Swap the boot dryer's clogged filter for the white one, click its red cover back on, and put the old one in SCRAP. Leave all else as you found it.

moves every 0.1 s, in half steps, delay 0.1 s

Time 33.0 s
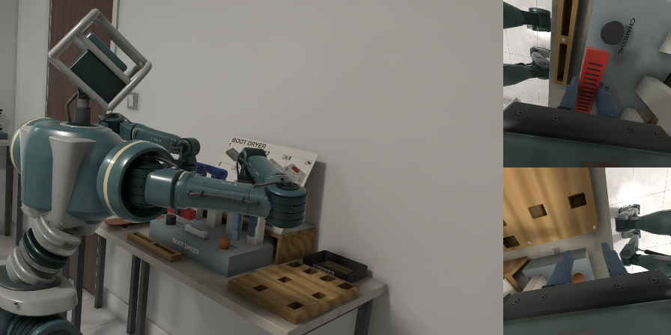C509 R505594554500600500431500427050e525551482 L459599612500600500569500573028e389539639

L557524484
L540518489
R500500500 L525510493
hold
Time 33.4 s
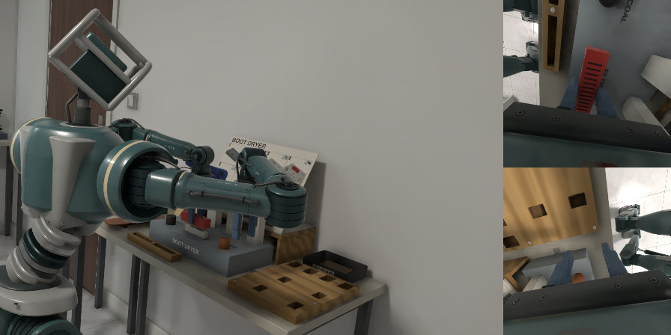C509 R505594554500600500431500427050e525551482 L468603609500600500569500573028e397541635

hold
hold
L500512500
L500528500
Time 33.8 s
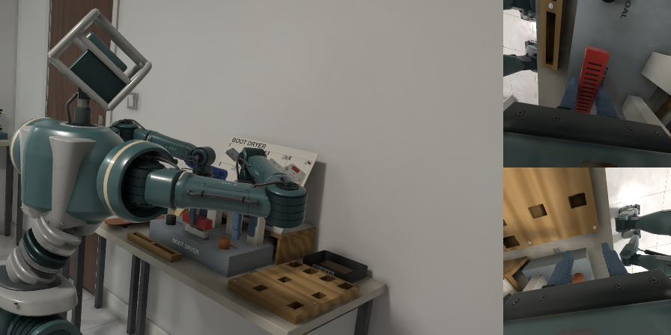C509 R505594554500600500431500427050e525551482 L469603609501600500569500573028e398542635

L500536500
L500534500e505508498
L500532500e505508498
L500528500
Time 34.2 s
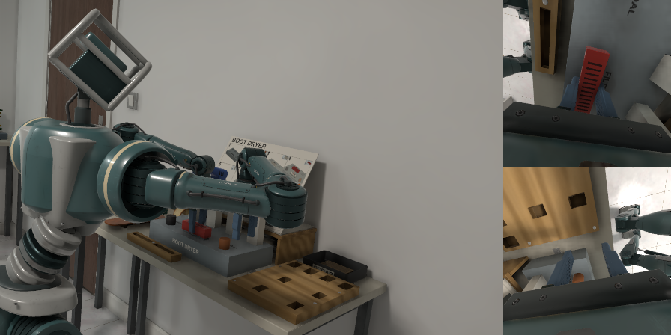C509 R505594554500600500431500427050e525551482 L469612609501600500569500573028e399545635

L500526500
L500530500500500500500
L500532500
hold
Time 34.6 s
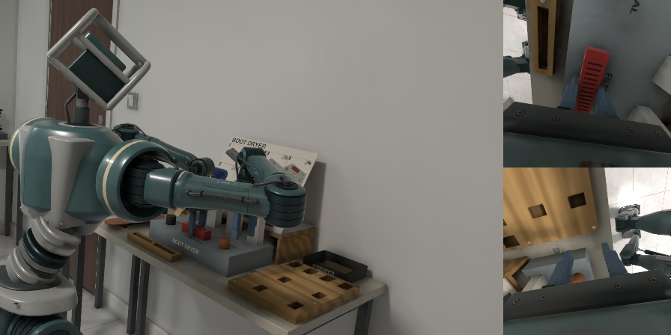C509 R505594554500600500431500427050e525551482 L469612609501600500569499573028e399545635

L500524500
L500514500
L500504500
L500496500
L500494500
